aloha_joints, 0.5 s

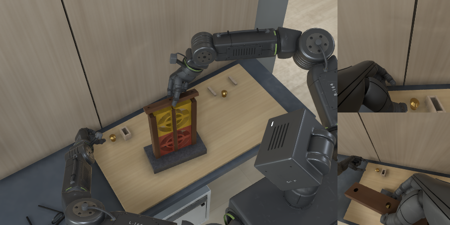R joints 116 21 -104 85 117 -62 84, 522 49 304, -41 58 -71, 83 -9 -55, 17, tips 13 16 105, 14 53 105, 5 38 53, -9 36 47, -18 35 42. L joints 93 50 -120 74 121 -11 33, 670 267 100, 17 -64 -75, -96 -26 0, 24, tips 13 -14 105, 13 -64 105, 5 -36 62, -9 -34 55, -18 -33 50. Torso joints 653. Base. Camera -169 422 1304, 53 -27 -80, -52 -85 -5
[1.621, 0.881, -2.095, 1.300, 2.108, -0.196, 0.570, 0.30, 0.013, -0.014, 0.105, 0.013, -0.064, 0.105, 0.005, -0.036, 0.062, -0.009, -0.034, 0.055, -0.018, -0.033, 0.050, 2.022, 0.374, -1.817, 1.490, 2.048, -1.082, 1.474, 0.21, 0.013, 0.016, 0.105, 0.014, 0.053, 0.105, 0.005, 0.038, 0.053, -0.009, 0.036, 0.047, -0.018, 0.035, 0.042, 0.653, 0.000, 0.000, 0.000]

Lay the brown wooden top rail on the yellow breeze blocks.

[1.622, 0.882, -2.097, 1.302, 2.107, -0.194, 0.571, 0.29, 0.013, -0.014, 0.105, 0.013, -0.065, 0.105, 0.006, -0.036, 0.062, -0.009, -0.034, 0.055, -0.018, -0.033, 0.050, 2.099, 0.405, -1.866, 1.649, 1.866, -0.967, 1.591, 0.00, 0.014, 0.034, 0.101, 0.015, 0.041, 0.100, 0.005, 0.037, 0.053, -0.009, 0.035, 0.047, -0.018, 0.035, 0.043, 0.653, 0.000, 0.000, 0.000]
